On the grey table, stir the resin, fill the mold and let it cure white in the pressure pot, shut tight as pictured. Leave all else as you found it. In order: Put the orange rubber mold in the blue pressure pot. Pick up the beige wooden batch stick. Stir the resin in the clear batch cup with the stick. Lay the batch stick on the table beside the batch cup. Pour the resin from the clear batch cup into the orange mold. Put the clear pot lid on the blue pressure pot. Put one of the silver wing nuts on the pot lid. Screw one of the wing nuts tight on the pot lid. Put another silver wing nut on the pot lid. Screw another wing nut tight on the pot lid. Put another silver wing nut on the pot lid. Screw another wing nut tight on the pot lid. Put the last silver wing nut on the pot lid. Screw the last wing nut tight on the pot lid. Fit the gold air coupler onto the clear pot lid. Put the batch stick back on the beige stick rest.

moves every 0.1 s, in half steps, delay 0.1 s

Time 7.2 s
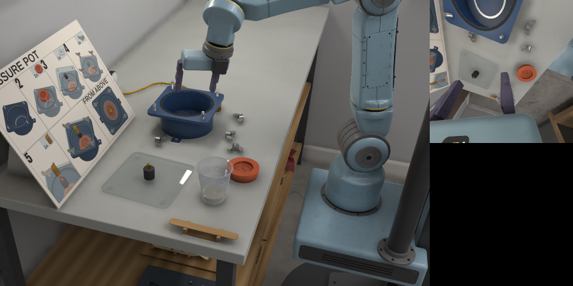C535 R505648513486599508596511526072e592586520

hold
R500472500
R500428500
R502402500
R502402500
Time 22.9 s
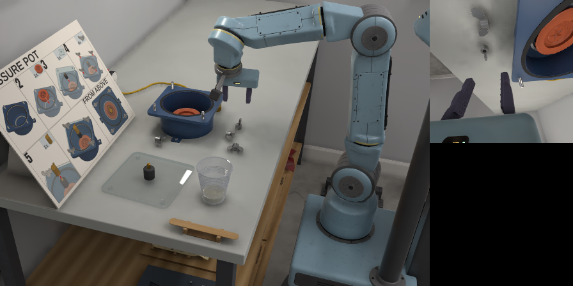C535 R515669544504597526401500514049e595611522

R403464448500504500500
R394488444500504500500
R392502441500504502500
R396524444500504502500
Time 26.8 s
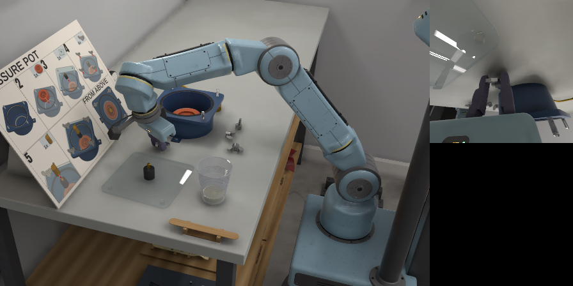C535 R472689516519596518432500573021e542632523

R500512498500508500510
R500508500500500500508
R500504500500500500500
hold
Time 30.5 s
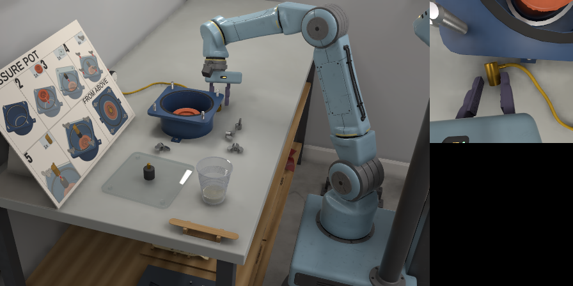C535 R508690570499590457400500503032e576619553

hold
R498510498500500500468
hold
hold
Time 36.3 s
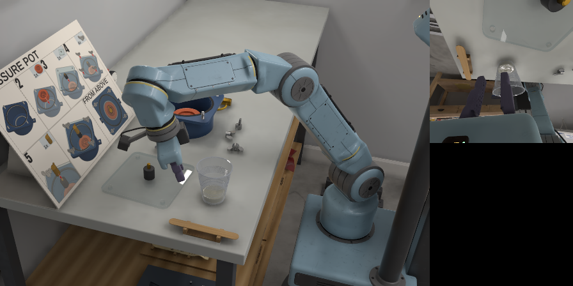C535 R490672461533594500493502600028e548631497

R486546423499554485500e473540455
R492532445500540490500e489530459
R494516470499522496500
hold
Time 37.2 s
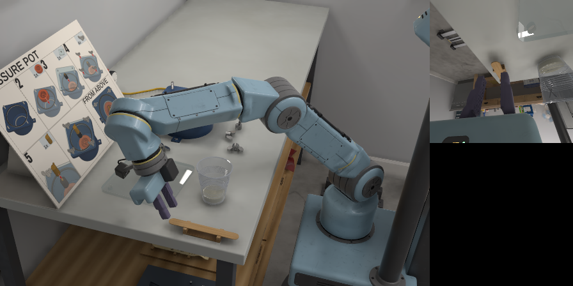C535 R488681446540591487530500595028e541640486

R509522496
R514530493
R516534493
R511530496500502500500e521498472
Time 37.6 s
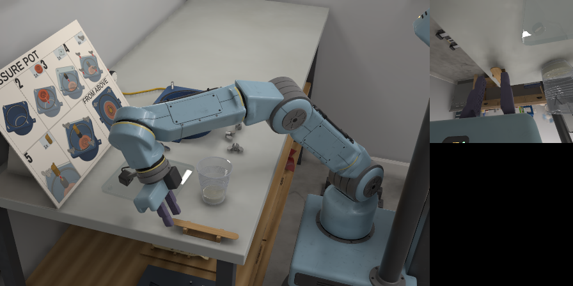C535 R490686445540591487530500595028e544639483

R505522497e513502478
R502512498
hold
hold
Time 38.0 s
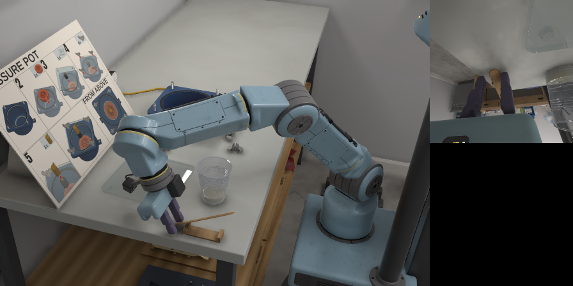C535 R491690444540591486531500595028e547639479

R500500498500498500473
R500500500
R500500500500500500500
hold
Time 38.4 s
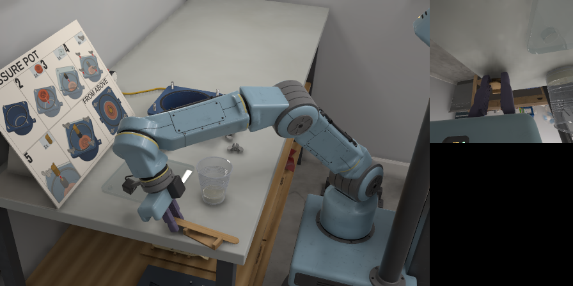C535 R491690444540591487530500595018e547639479

R500500500
hold
hold
R500480500
R502456502500496502500e508498493
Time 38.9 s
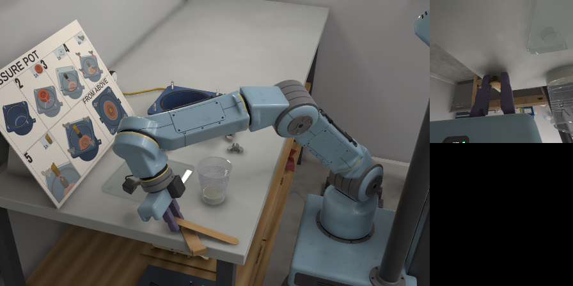C535 R491690444540591487531500595017e547639479

R503426507501484513500e519490490
R504402509501470523500e524480503
R505388515500462529500
R504380519501458533500
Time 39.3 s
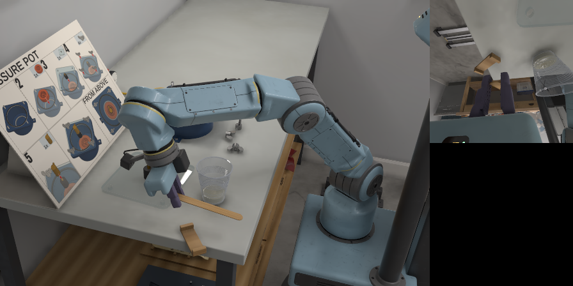C535 R492672446531595492515503599017e550637479

R504380517500456535500
R505382515500454535500
R504396517498452534500
R504420517495454534500
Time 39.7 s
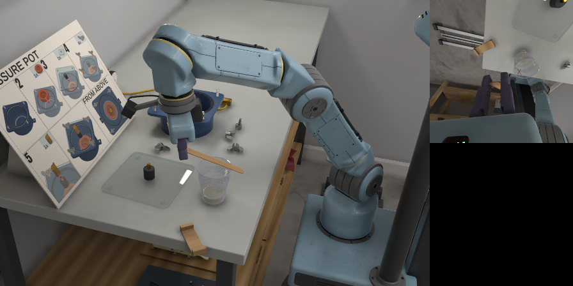C535 R492649449509600498485504599017e554632484

R504448517491456531500
R505472513488462526500
R506484511486464526500
R508488512482460527500
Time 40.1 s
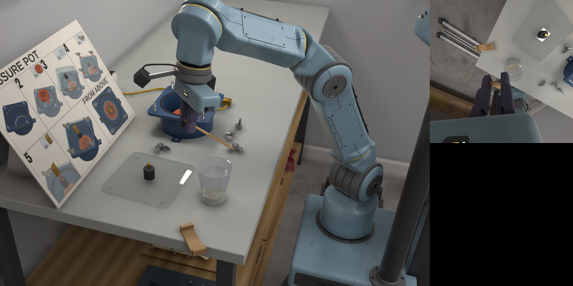C535 R493636453486598489450503587017e564624491

R510494512477454528500
R513496517473448529500
R515496518469446528500
R516496518464444525500
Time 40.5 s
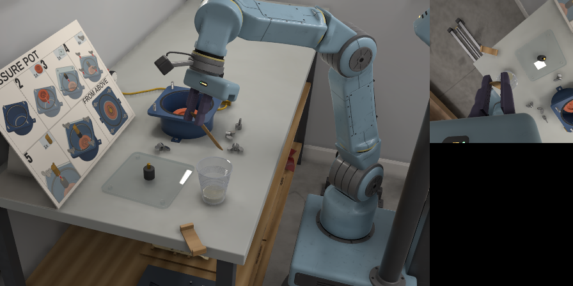C535 R496635456475592469426503567017e578615504

R519496516463444520500
R519498516462444516500
R519500516461444512500
R521500517459444507500
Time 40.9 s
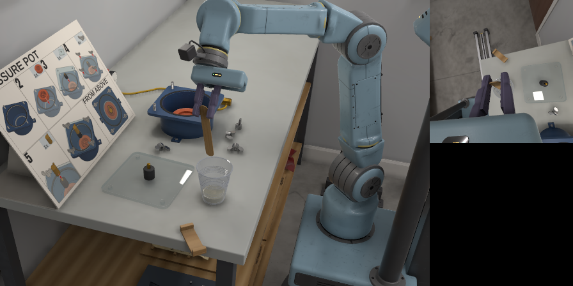C535 R500634460485571432403503525017e586612514

R523500515458442503500
R521500515461448502500
R516502512467458499500
R510500508480472500500
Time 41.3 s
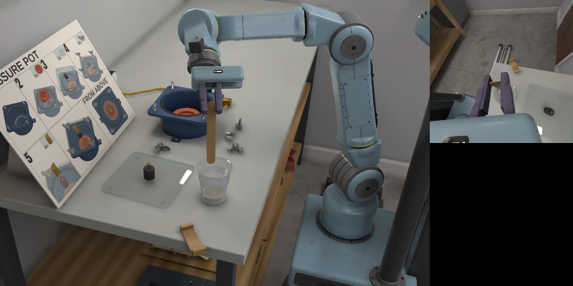C535 R505634463513548413401501486017e580613516

hold
hold
hold
R500504500
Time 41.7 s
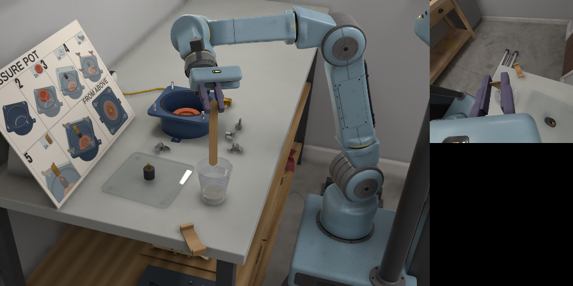C535 R506634464520542412403500477017e576614516

R506512501
R511526505
R509548504
R502568502
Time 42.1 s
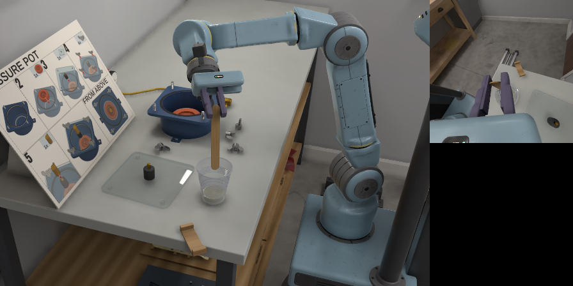C535 R507638465520542412403500477017e578614516

R498574500
R500568500
R500552500
R500538500
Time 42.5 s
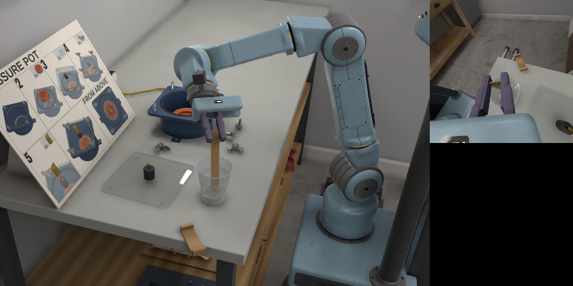C535 R507653465520542412403500477017e576614516

R506522501
R510512500
R509504488
R502502474
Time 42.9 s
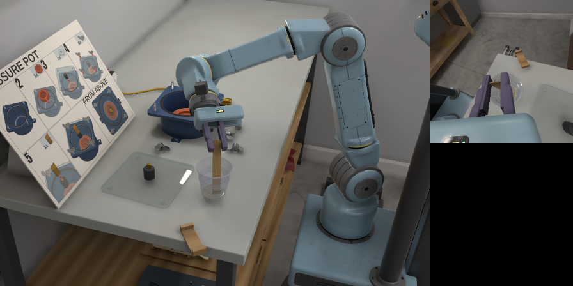C535 R508657464520542412403500477017e576614516

R490500481
R477500501
R476500523
R486500534
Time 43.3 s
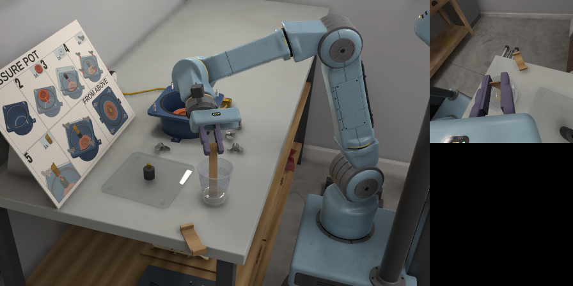C535 R506657462521543412403500477017e574615515

R505500532
R520500521
R527500500
R523500479
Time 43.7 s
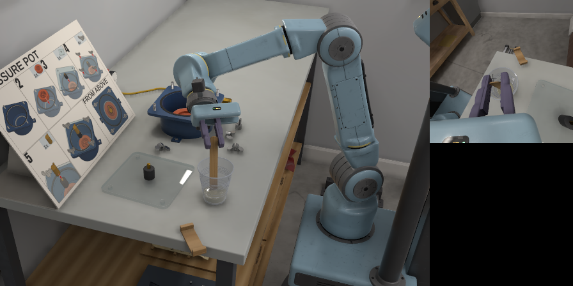C535 R507657468520542412403500478017e575615517

R510500465
R495500466
R482500480
R475500501
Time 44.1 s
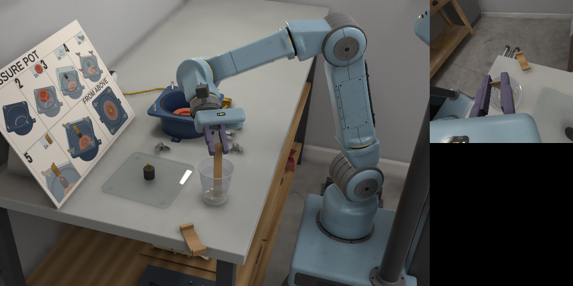C535 R509658462521543412403500477017e577614515

R477500521
R486500536
R505500534
R520500521
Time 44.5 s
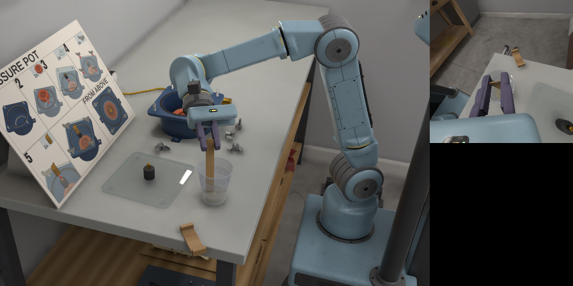C535 R505657467520542412403500477017e573615516

R525500499
R523500479
R512500464
R498500465
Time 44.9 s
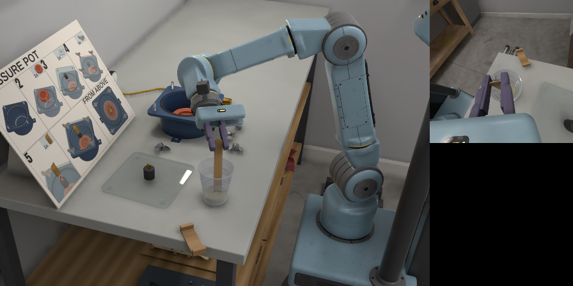C535 R509658466520543412403500477017e577614517

R480500481
R473500502
R477500521
R488500534
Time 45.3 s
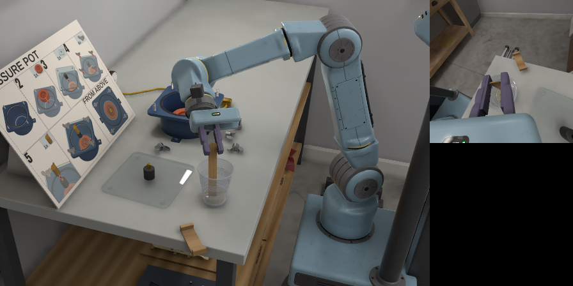C535 R506658462521543412403500477017e574615515

R505500534
R520500521
R525500497
R523500479
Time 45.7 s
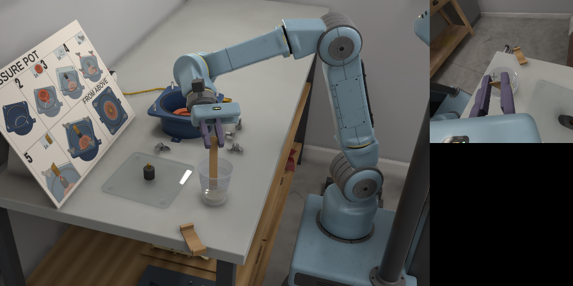C535 R507657468520542412403500478017e575615517

R510500465
R497500467
R482500480
R473500500
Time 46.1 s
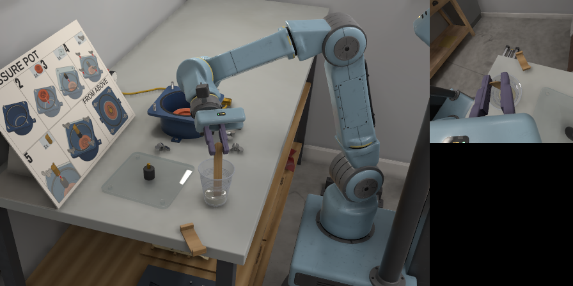C535 R509658461521543412403500477017e577614516

R477500521
R488500534
R505500534
R518500520
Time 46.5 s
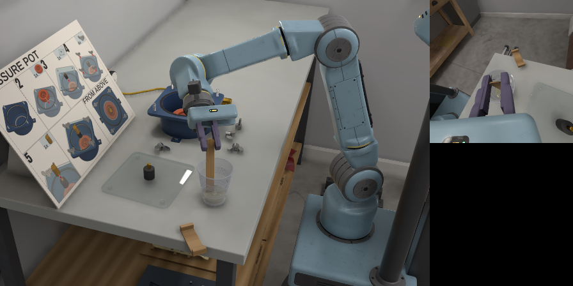C535 R505657465520543412403500477017e573615516

R527500498
R523500479
R510500465
R496500464
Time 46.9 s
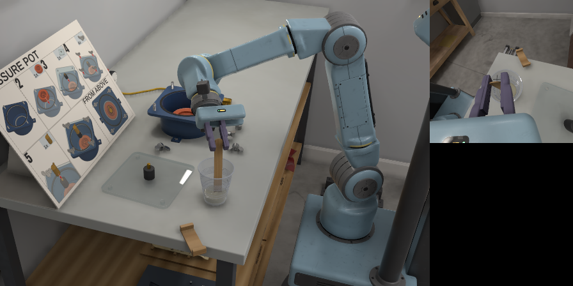C535 R509658466520543412403500477017e577614517

R482500482
R475500501
R477500521
R488500534
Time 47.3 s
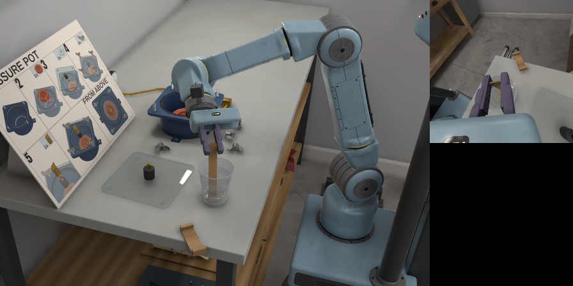C535 R506657462521543412403500477017e574615516

R504500536
R520500523
R525500497
R525500481
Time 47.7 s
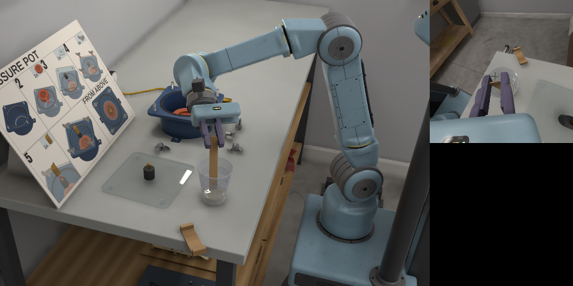C535 R507657468520542412403500478017e575615517

R515500481
hold
hold
hold
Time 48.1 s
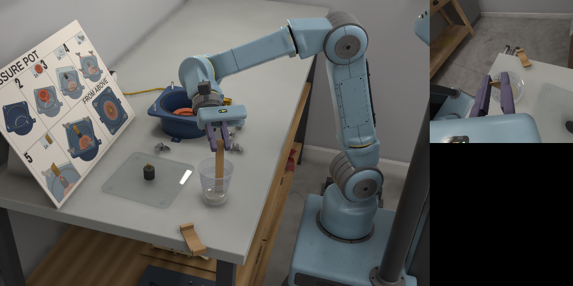C535 R510657465521543412403500477017e578614517

R495500485
R490500471
R482502478
R475500501
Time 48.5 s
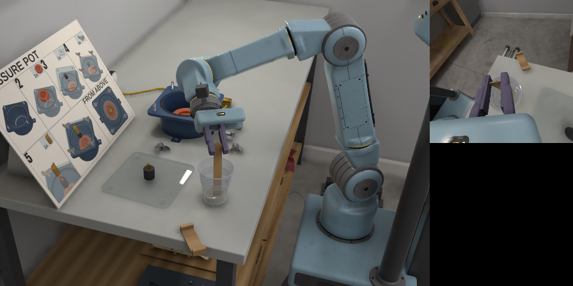C535 R509657462521543412403500477017e576614516

R477500521
R488500536
R505500534
R518500520
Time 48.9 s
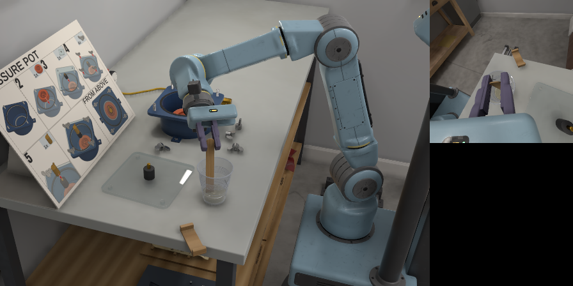C535 R505657467520542412403500477017e573615517

R527500500
R523500479
R512500464
R496500464
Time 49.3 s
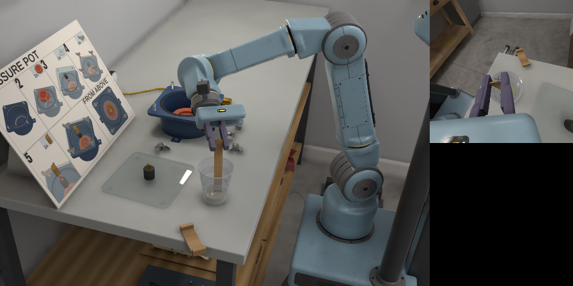C535 R509658465520543412403500477017e577614517

R482500482
R473500500
R477500521
R488500536
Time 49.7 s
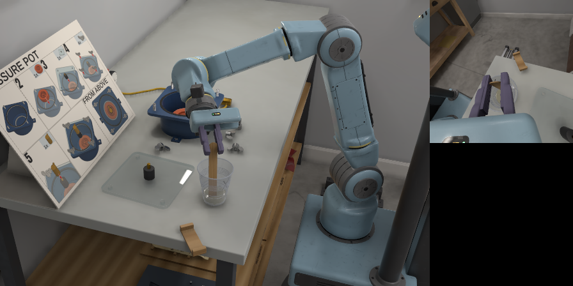C535 R506658462521543412403500477017e574615516

R505500534
R518500520
R527500498
R523500479
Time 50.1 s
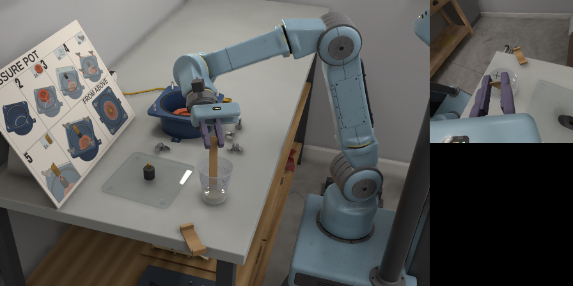C535 R507657468520542412403500478017e575615518

R510500465
R495500466
R482500482
R475500501
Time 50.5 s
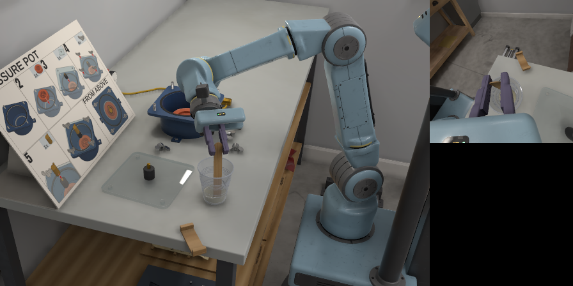C535 R509658461521543412403500477017e576614516

R477500521
R488500534
R505500534
R518500522
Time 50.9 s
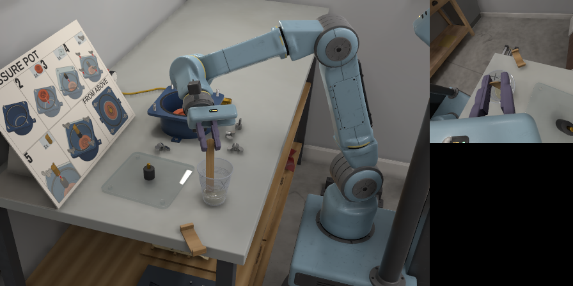C535 R505657466520543412403500478017e573615517

R525500497
R523500479
R512500466
R498500465
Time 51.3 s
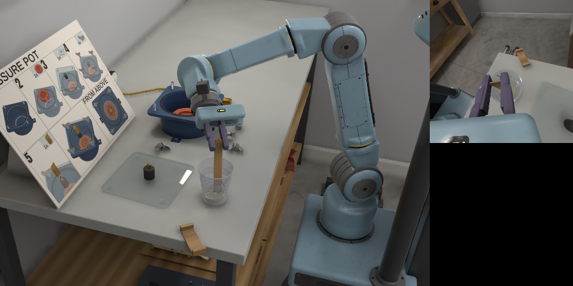C535 R509658466520543412403500477017e577614517

R480500479
R473500500
R478500524
R488500536
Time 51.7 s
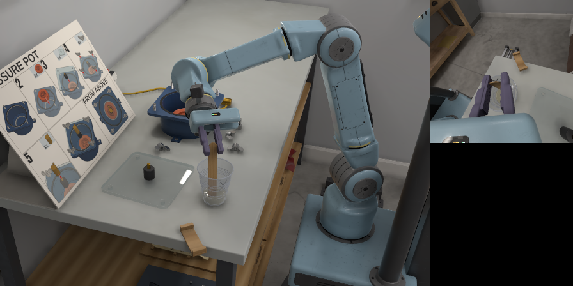C535 R506658462521543412403500477017e574615516

R505500534
R518500520
R527500498
R523500479
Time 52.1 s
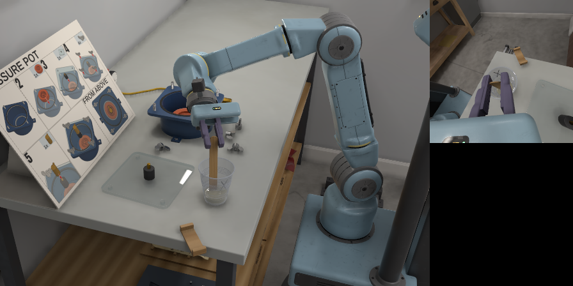C535 R507657468520542412403500478017e575615518

R512500466
R496500464
R480500479
R473500500
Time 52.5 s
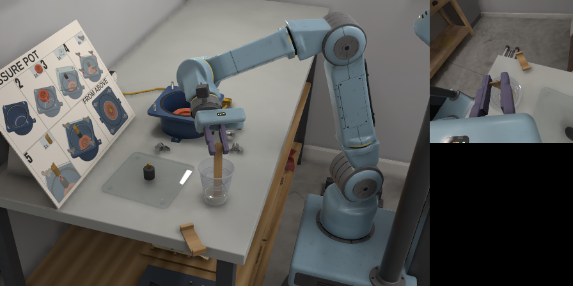C535 R508658461521543412403500477017e577614517

R478500524
R488500534
R505500534
R518500520
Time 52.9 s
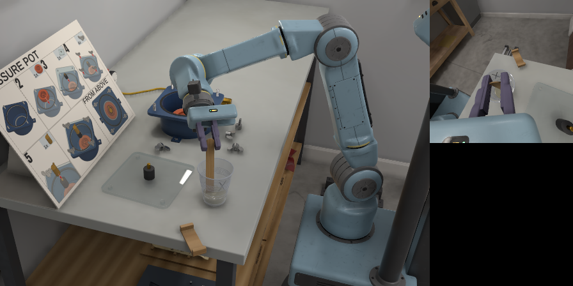C535 R505657466520542412403500477017e573615517

R527500500
R523500479
R512500466
R496500464
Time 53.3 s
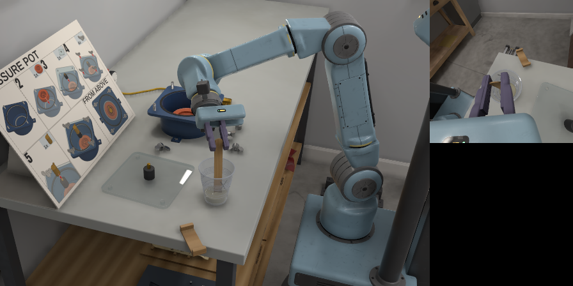C535 R509658465520543412403500477017e577614518

R480500479
R473500500
R479500522
R488500534
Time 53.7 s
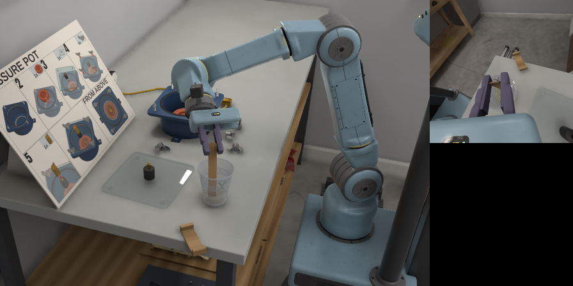C535 R505658462521543412403500477017e574615516

R505500534
R518500520
R527500500
R525500481
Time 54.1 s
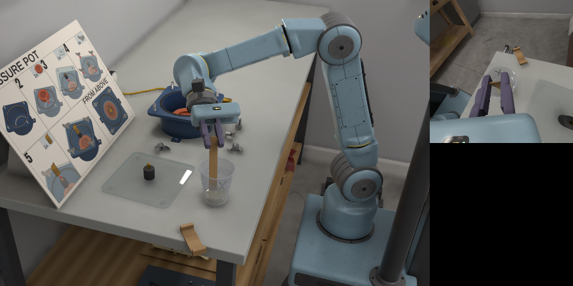C535 R507657468520542412403500478017e575615518

R515500481
hold
R500500500
hold
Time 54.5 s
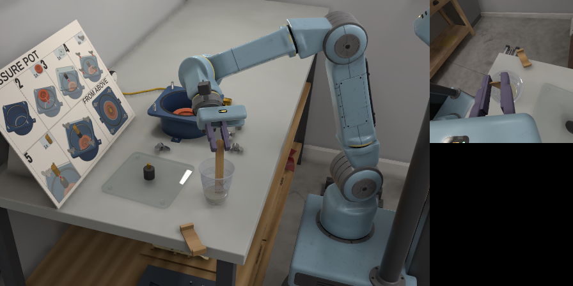C535 R510658465521543412403500477017e578614518

R500500498
R495500485
R490500471
R480500479
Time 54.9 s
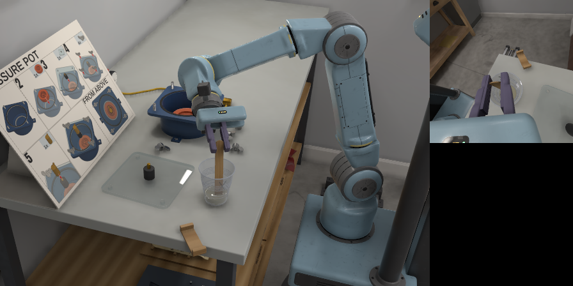C535 R509657463521543412403500477017e577614517

R475500501
R476500523e480506496
R488500536
R505500532
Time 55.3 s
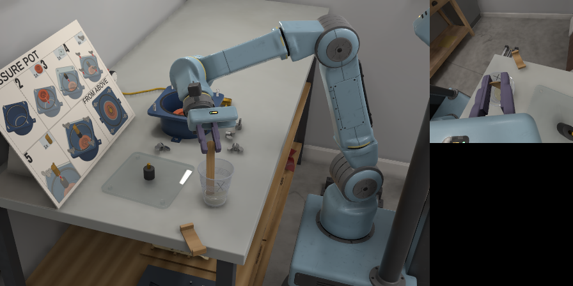C535 R505658463521543412403500477017e573615516

R520500523
R525500497
R523500479
R512500466
